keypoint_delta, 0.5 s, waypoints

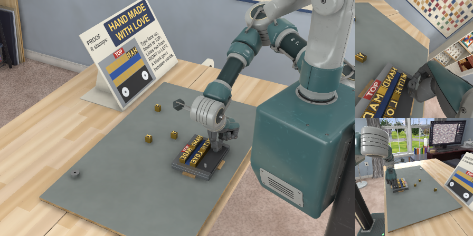R 120 835 1038, 1 100 3, 53 -3 85, 10, tips 13 29 124, 15 62 125, 7 44 70, -10 40 62, -21 39 56. Camera 885, 0 58 82, 100 0 0

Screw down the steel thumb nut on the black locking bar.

R500500500498499496502499504t501497500i500503500m500500502r500500501l500499501
